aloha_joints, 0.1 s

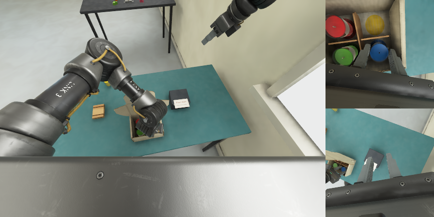R joints 127 35 -121 102 -46 15 118, 611 -186 425, 36 35 -86, 71 -70 1, 30. L joints 83 -7 -129 119 -67 -39 27, 358 49 65, 29 -4 -96, -15 -99 0, 43. Torso joints 817. Base. Head 0 60. Camera 117 0 715, 50 0 -87, 0 -100 0
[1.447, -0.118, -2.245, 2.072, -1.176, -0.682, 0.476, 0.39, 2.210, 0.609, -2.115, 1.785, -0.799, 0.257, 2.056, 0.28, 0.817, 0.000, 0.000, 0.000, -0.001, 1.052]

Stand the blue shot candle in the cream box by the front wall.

[1.447, -0.118, -2.245, 2.071, -1.175, -0.680, 0.473, 0.53, 2.210, 0.608, -2.115, 1.785, -0.799, 0.257, 2.056, 0.28, 0.817, 0.000, 0.000, 0.000, -0.001, 1.052]
